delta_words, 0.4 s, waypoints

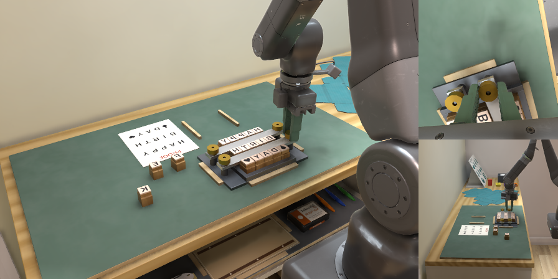R 178 463 775, 0 100 0, 28 0 -96, 24. Base. Camera 528, -2 52 85, 100 3 0

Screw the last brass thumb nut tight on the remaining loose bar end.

R down 1 away 1 cw 1 open 15 B500500500
